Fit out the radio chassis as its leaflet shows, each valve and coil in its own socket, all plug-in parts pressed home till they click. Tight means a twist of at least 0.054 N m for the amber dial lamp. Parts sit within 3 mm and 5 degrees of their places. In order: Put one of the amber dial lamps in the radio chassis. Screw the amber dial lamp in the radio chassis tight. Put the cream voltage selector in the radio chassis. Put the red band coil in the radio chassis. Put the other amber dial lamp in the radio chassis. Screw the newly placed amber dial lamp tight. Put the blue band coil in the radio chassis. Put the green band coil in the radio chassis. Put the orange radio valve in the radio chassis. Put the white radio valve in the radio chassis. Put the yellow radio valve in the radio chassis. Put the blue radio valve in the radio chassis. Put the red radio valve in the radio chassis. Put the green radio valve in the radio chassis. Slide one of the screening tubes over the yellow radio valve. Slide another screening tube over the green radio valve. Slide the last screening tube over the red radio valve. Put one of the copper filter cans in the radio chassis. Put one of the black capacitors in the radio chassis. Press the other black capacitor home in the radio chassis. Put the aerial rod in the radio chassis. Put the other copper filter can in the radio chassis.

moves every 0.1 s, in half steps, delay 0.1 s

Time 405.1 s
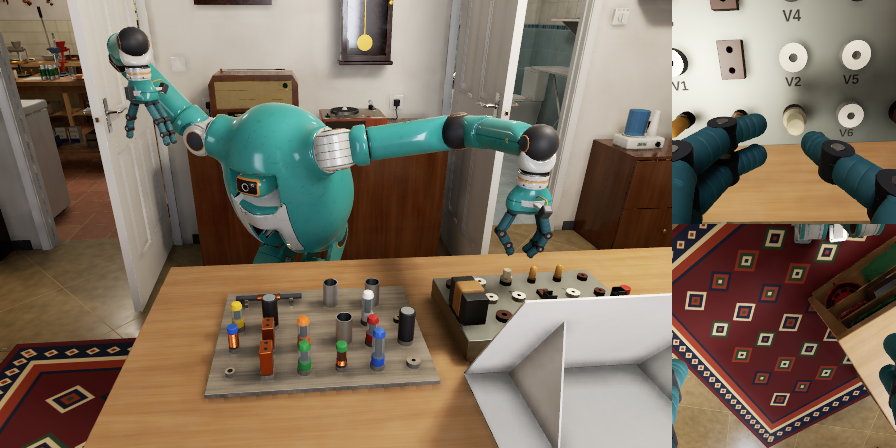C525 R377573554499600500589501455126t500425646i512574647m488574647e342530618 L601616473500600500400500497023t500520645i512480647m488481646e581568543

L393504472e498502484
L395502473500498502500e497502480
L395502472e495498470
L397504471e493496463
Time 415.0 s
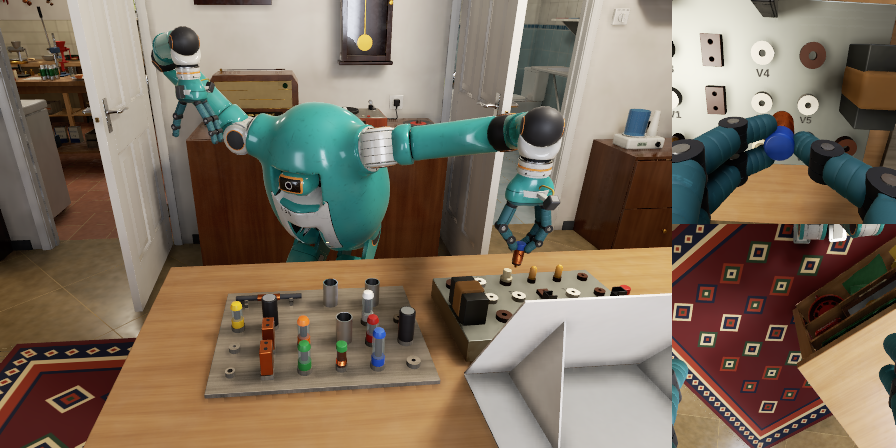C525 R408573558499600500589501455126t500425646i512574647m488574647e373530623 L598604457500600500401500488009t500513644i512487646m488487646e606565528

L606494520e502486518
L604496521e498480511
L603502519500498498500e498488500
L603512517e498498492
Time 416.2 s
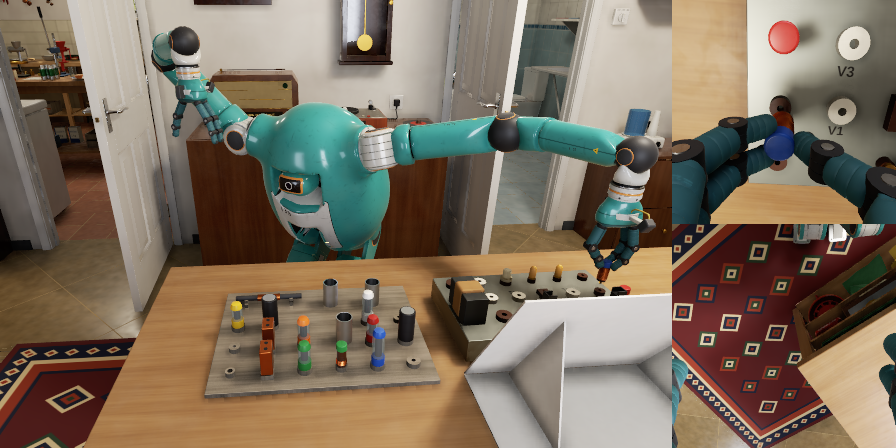C525 R408573558499600500589501455126t500425646i512574647m488574647e373530623 L648620466500600500401500488009t500513644i512487646m488487646e607566528

hold
L500506500497500497500
L500514498497500495500
L500512500
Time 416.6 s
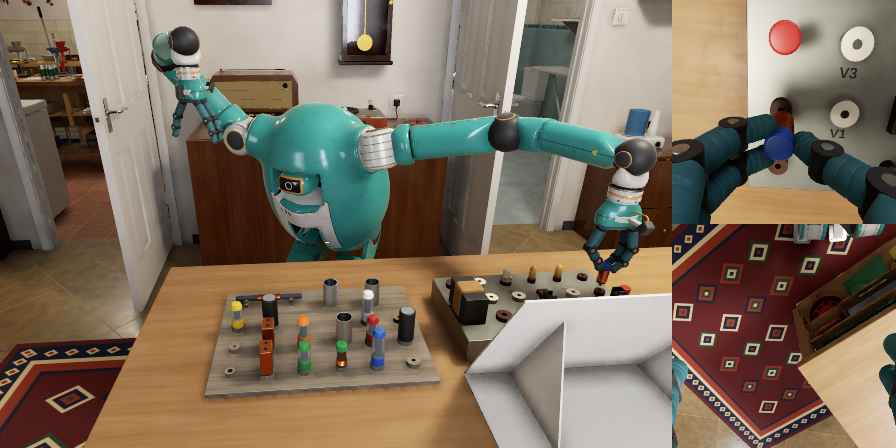C525 R407573558499600500589501455126t500425646i512574647m488574647e373530623 L648621466501600499401501487009t500513644i512487646m488487646e607566530

L500510500500500498500
L500512500
L500512500
hold
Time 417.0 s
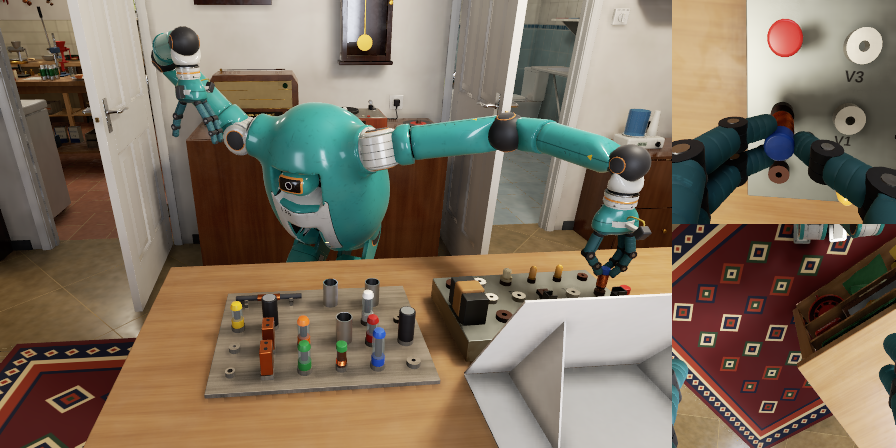C525 R407573558499600500589501455126t500425646i512574647m488574647e373530623 L648624466503600498401503487009t500513644i512487646m488487646e608566531

L500502500
hold
hold
L500508500
L500514500t500482492m500516494
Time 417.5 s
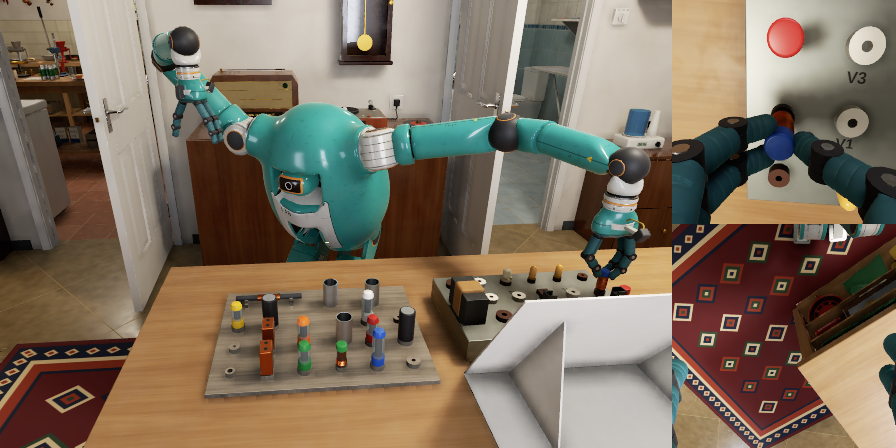C525 R408573558499600500589501455126t500425646i512574647m488574647e373530623 L648625466503600498401503487009t500513644i512487646m488487646e608566531

L500518500
L500524500e503512503
hold
Lt500481491i500516494m500515494
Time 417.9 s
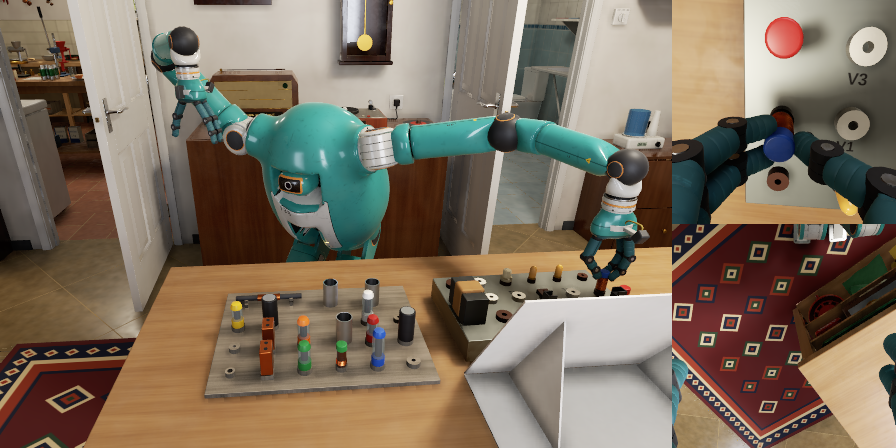C525 R407573558499600500589500455126t500425646i512574647m488574647e373530623 L648626466504600498401503487009t500513644i512487646m488487646e608567531

L502514501
L502504501
L500500500
L500496500
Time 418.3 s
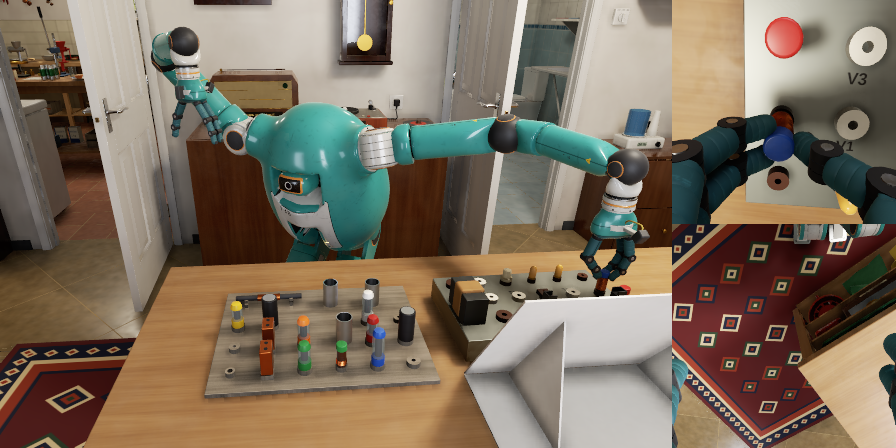C525 R407573558499600500589501455126t500425646i512574647m488574647e373530623 L648626466503600498401503488009t500513644i512487646m488487646e608567531

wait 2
Lt500486493i500512495m500512495
L500500502t500495498i500504499m500504499
Lt500501500i500499500m500499500
L500498500t500502500i500498500m500498500
L500490500t500503500i500497500m500497500
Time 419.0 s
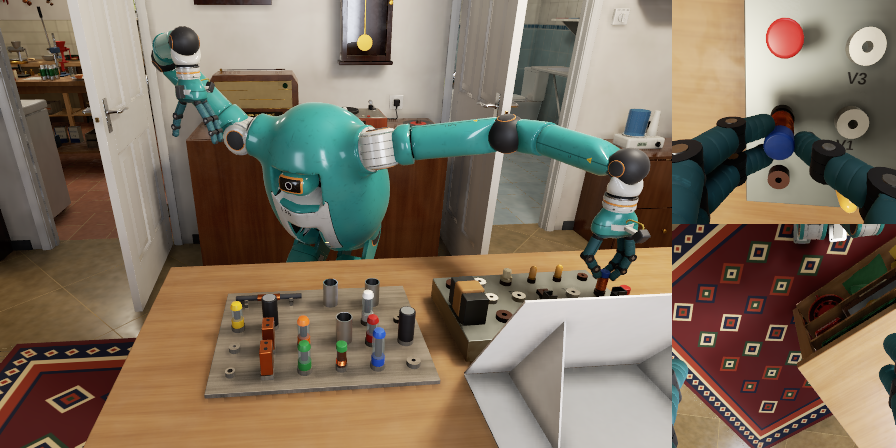C525 R407573558499600500589501455126t500425646i512574647m488574647e373530623 L648626466503600498401503488012t500515645i512485647m488486647e608567531

L498478500t500503500i500497500m500497500
L491460498i500497500m500497500
L480448492
L451450483t500502500
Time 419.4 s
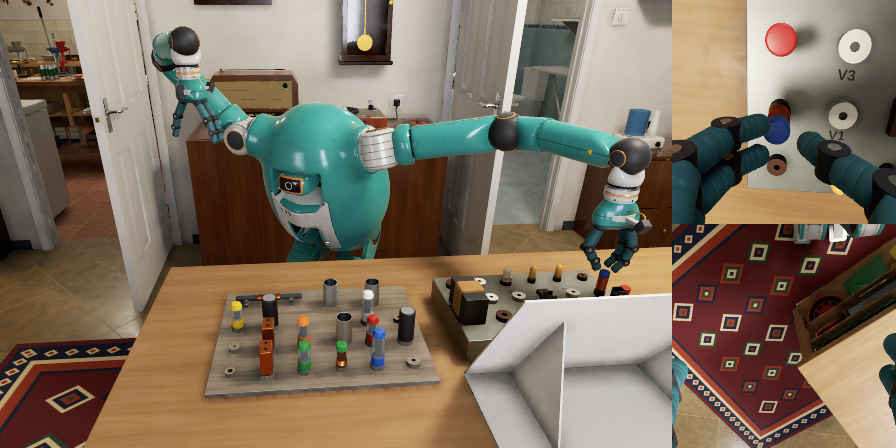C525 R408573558499600500589501455126t500425646i512574647m488574647e373530623 L646619466503600498401503487018t500518645i512482647m488482647e608566531

L422458473i500499500m500499500
L406474469500500502500t500502501m500499500
L401490466e498502490
L399500464e496504484
